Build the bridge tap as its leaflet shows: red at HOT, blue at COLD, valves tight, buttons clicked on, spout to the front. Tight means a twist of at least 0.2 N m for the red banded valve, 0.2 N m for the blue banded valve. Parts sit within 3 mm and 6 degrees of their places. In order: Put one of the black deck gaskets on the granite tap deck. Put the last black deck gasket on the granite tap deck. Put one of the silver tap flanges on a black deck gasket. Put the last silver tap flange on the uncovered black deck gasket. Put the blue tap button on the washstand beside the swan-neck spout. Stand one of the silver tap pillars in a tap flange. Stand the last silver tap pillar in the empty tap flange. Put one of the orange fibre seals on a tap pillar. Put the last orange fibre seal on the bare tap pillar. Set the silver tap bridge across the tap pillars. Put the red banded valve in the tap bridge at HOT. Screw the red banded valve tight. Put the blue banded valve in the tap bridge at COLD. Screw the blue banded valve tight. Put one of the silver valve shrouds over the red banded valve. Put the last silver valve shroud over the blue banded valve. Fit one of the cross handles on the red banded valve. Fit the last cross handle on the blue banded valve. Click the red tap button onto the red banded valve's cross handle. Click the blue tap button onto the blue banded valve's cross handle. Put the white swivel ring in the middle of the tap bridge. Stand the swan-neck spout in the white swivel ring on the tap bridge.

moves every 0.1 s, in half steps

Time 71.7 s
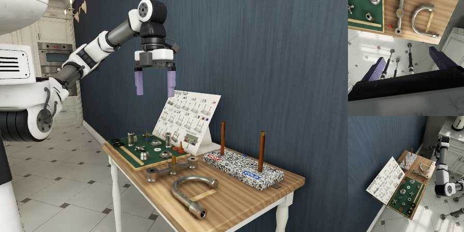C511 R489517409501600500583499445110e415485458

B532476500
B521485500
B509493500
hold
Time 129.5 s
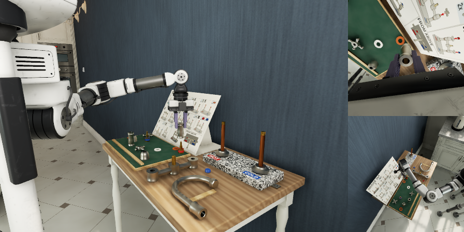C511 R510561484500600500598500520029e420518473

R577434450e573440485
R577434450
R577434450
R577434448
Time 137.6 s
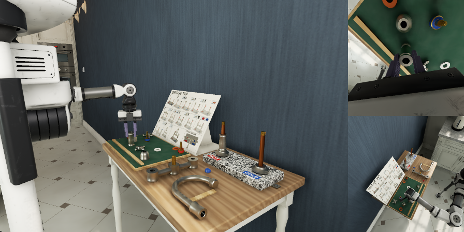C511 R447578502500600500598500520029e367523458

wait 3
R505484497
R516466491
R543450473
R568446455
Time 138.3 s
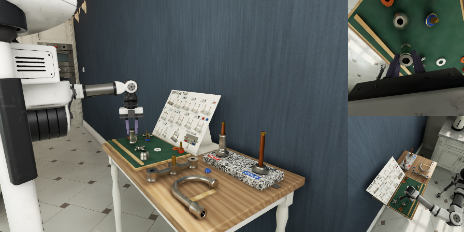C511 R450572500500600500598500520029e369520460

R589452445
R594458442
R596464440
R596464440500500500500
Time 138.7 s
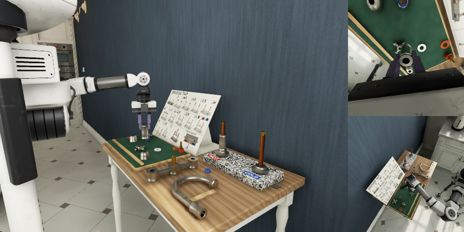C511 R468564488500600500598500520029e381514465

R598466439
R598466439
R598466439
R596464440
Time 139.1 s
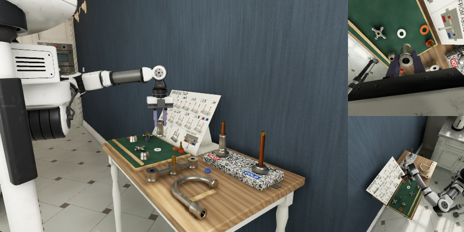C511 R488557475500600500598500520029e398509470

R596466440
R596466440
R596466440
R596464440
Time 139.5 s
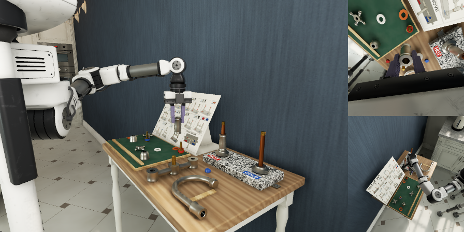C511 R507551463500600500598500520029e418504470

R596466440
R596466440
R598466439
R598464439
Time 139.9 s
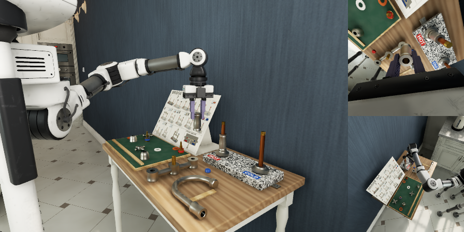C511 R527544451499600499598501520029e439499466

R596464440
R596466440
R596466440
R595466438
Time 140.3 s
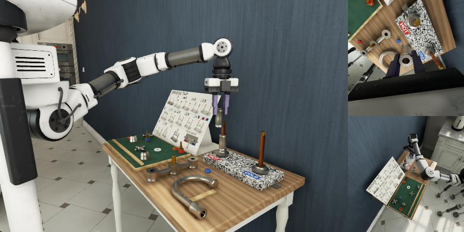C511 R546537438499600499598501520029e459496456

R595466438
R596466440
R594468440
R589474445
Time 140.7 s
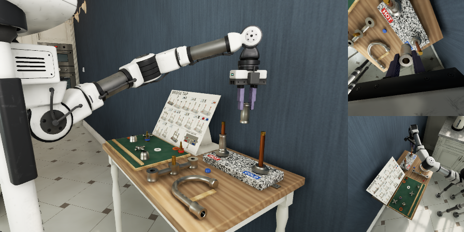C511 R565531425499600499598501520029e479495440

R571488457
R547502472
R522506489
hold
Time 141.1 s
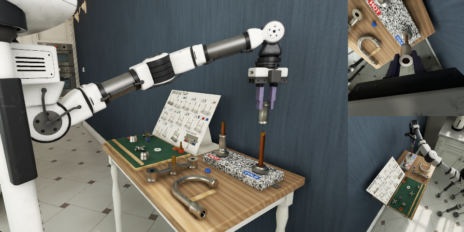C511 R576530419500600500598500520029e489496427

R500498500
hold
hold
R500512500
R500526500
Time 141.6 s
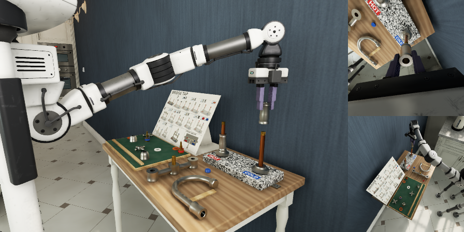C511 R576531418500600500598500520029e489496427

R500536500
R500536500
R500532502
R500532500
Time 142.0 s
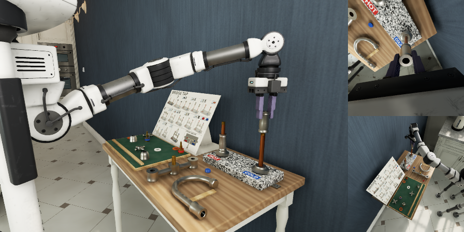C511 R576538419500600500598500520029e488499430

R500548500
R500566500
R500578502
R500578500
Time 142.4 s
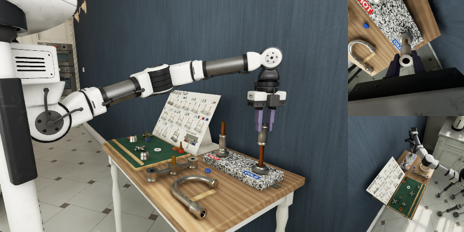C511 R576550419500600500598500520029e488505434

R500578500
R500576502
R500560500
R500540500500500500513
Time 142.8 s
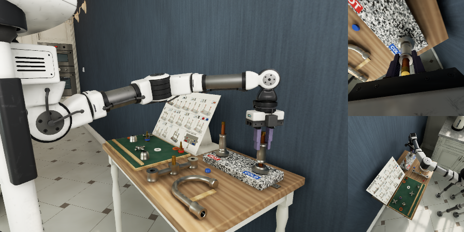C511 R576566419500600500598500520028e487512437

R500518500
hold
hold
hold
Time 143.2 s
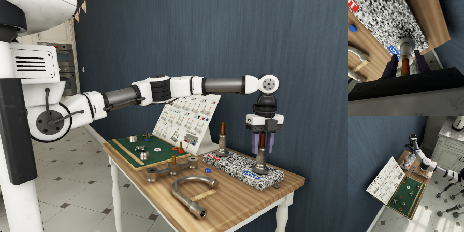C511 R576568419500600500598500520041e487513437

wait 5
R500482500
R498460500
R498428500
R492408502500500500505
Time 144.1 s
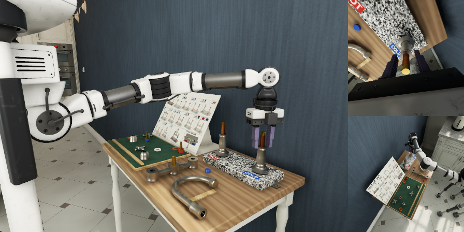C511 R576561419500600500598500520041e487510437

R481404508
R465420519
R441456532
R423490544500500500500
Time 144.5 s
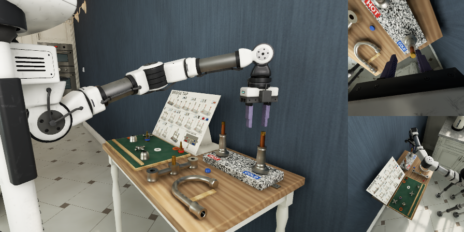C511 R569545422501600500598500520046e481501440

R409514555
R406520558
R406520562
R407520566
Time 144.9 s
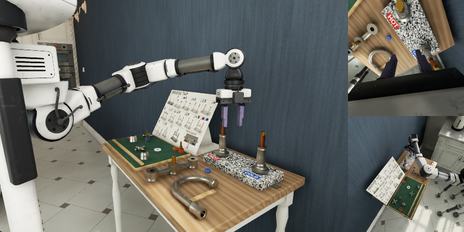C511 R551548434501600500598499520046e463501456

R410522569
R413522573
R415522574
R418520578
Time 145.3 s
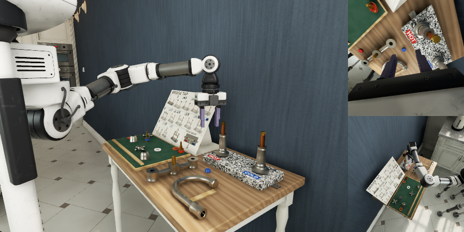C511 R533552448501600500598499520046e444503465

R420520580
R423518583
R425520585
R430520588
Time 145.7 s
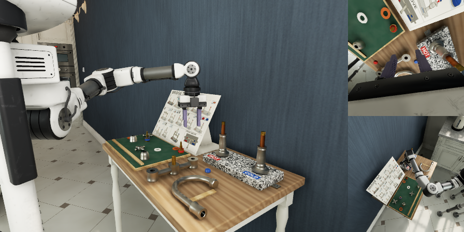C511 R518556465501600500598499520046e427506470

R434520587
R438522586
R450538574
R462558555
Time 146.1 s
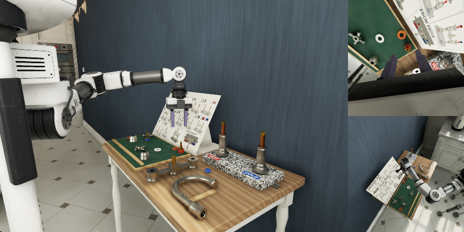C511 R506561482501600500598500520046e416510472

R480578531
R489586517
R497576507
R498554502502500500500
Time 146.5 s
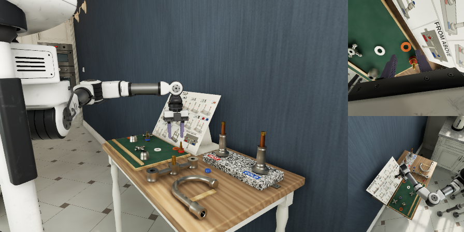C511 R503577487500600500598500520046e413518473

R500526500
R500510498
hold
hold
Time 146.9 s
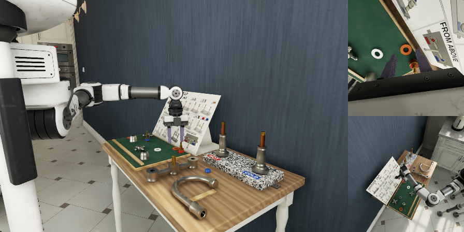C511 R503580487500600500598499520046e413519473

hold
R500508502
R500518502
R500532502
R500540500498500500500
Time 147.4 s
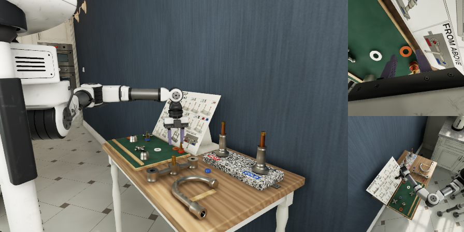C511 R503584487501600500598499520046e413521473

R500536500
R500524500
R500510500
hold
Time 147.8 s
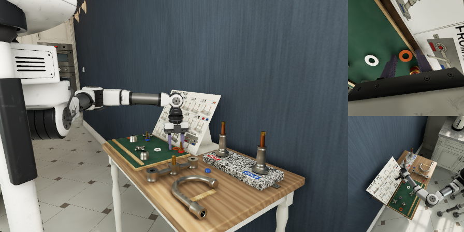C511 R503589487500600500598500520046e413524473

hold
R500500500500500500460
R500500500500500500460
R500500500500500500460
hold
R500500500500500502460
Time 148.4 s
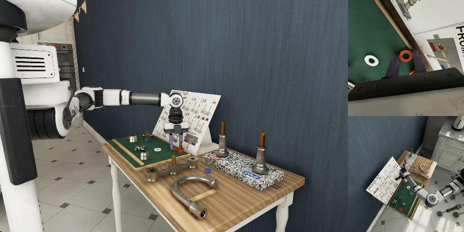C511 R503589487500600500598500520032e413524473

R500500500500500502468
R500500500500500500500
hold
hold
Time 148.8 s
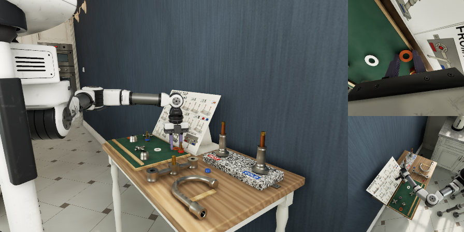C511 R503589487500600500598500520031e413524473

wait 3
R500482500
R502458500
R513426491
R529408482
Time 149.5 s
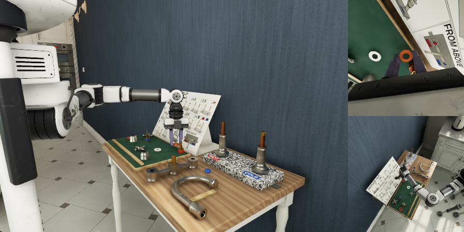C511 R504582486500600500598500520031e414520473

R551406469
R569418457
R582430451
R585434448
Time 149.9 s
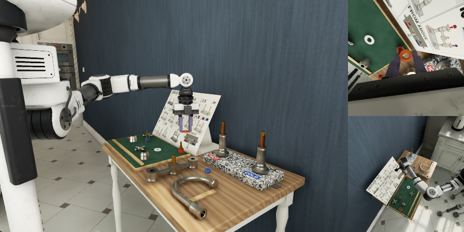C511 R516564479500600500598500520031e426511471

R585436446
R585438446
R585438448
R587438448
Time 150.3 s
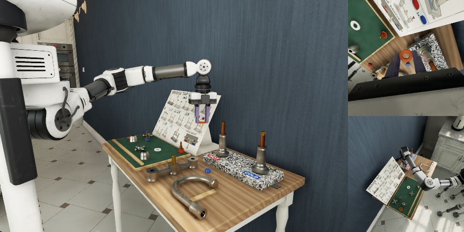C511 R533552468500600500598500520031e443505466

R585440446
R579446449
R561468461
R540488476
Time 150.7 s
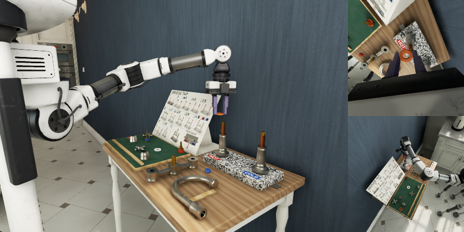C511 R549541458500600500598500520031e460500457

R518500490
hold
hold
hold
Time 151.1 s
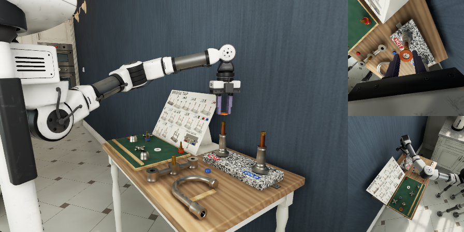C511 R551541456500600500598500520031e462500456

R502516500
R502530500
R500538502500500498500
R500536502
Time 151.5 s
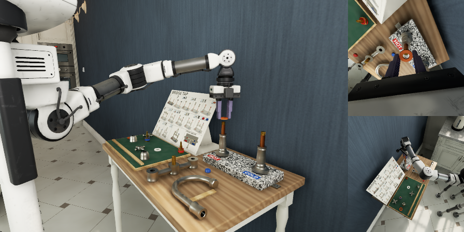C511 R551547456501600500598499520031e462502457

R500534502
R500534500
R500546500
R500560500
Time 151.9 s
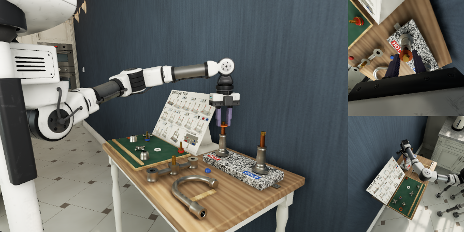C511 R551555456501600500598499520031e461506459

R500556502
R500538500502500500514
R500518500
hold
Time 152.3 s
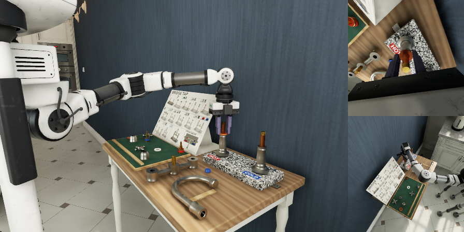C511 R551562456501600500598499520031e460510460

R500502502
hold
hold
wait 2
R500482500
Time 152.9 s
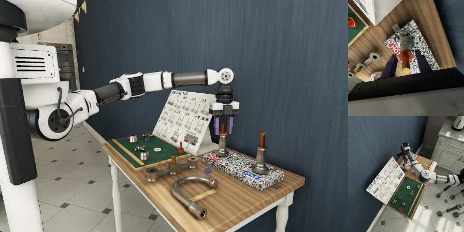C511 R551562457501600500598499520045e460510460

R498460500
R492428502
R482412504
R460426514
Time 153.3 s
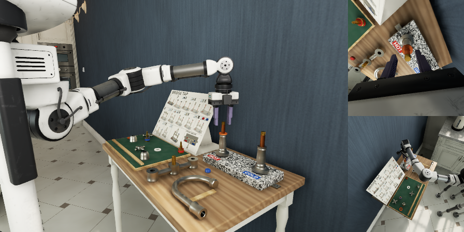C511 R550550457501600501598499520045e459504459

R436460525
R414496538
R402516542
R397526545
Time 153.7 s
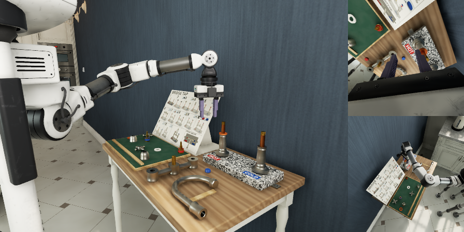C511 R534546464501600501598498520045e444502465

R397526547
R398526551498500502500
R399526553
R399526555
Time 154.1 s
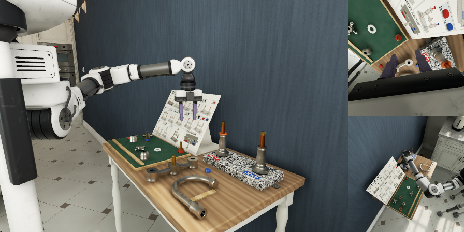C511 R514551474501600500598499520045e423505470

R399526555
R401526557
R404526558
R405526562
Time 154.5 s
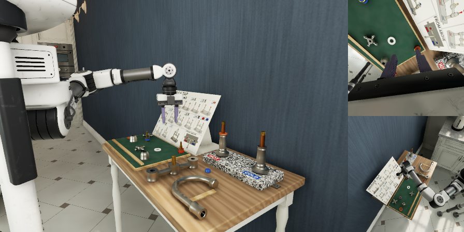C511 R494557486501600500598499520045e404508470

R405526562
R407526564
R409526565
R410526569
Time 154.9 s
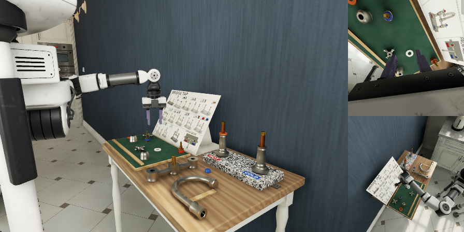C511 R475562499501600500598499520045e390512468

R410526569
R410526571
R413524573
R413524575498502500500
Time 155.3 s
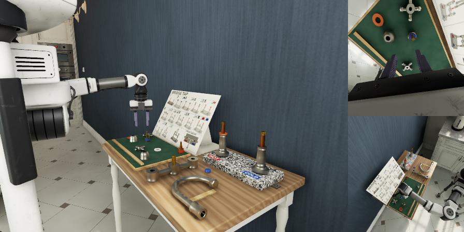C511 R457567514501600500598499520045e381516465

R417526574
R423536571
R435546562
R457550541
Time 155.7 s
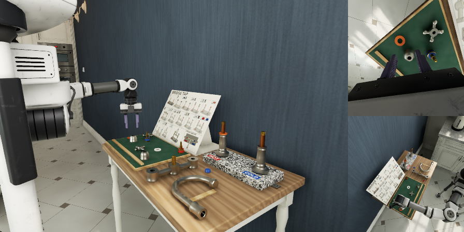C511 R442574528500600499598500519045e378520464

R480544520
R495526505
hold
hold
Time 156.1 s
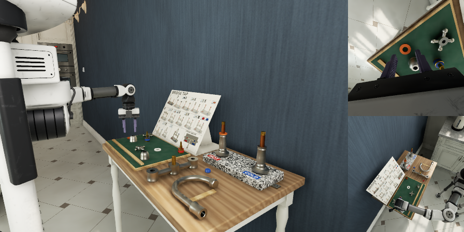C511 R439580531500600499598500519045e378523464

hold
R498508502
R498520502502498502500
R498534502
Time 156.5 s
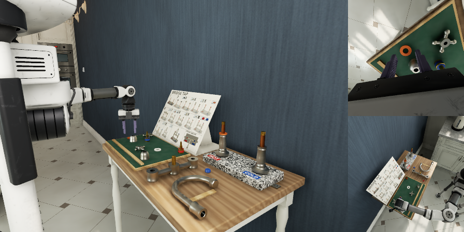C511 R439583531500600500598500520045e378524464

R498540500
R498536500
R500526500
hold
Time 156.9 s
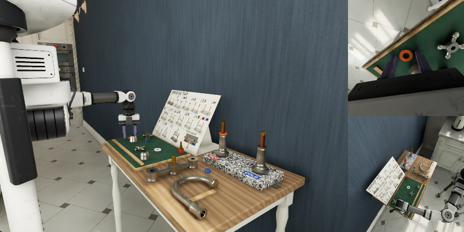C511 R439589531499600500598500520045e377527464

R500504500
hold
R500500500500500500460
R500500500500500500460e498506500
R500500500500500500460e500506500
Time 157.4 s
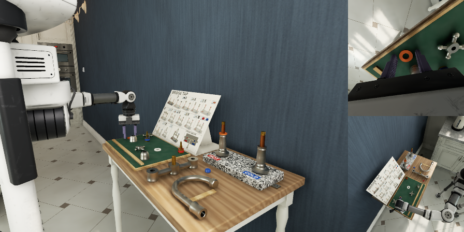C511 R439589531500600500598500520044e377527464

Re500504498
R500500500500500500463
hold
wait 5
R502480500
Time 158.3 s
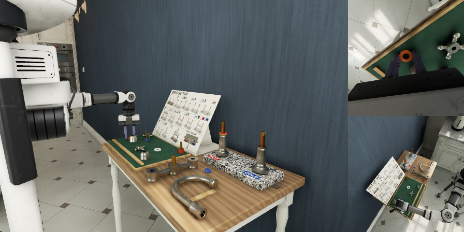C511 R439589531500600500598500520031e377528464

R504458497
R518428486
R537416470
R563426450
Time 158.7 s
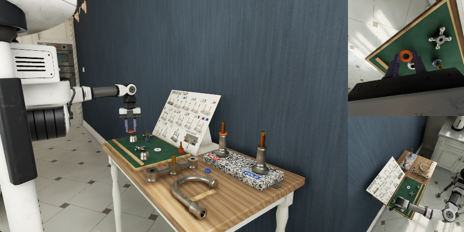C511 R442577528500600501598500520031e378522464

R581450437
R590468429
R591476426
R591476426
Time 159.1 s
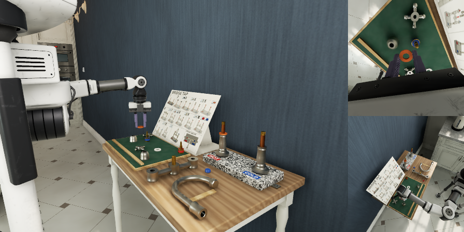C511 R459569515499600501598500520031e383517466

R593476426500500500500
R593476428
R593476428
R593476426e562492516
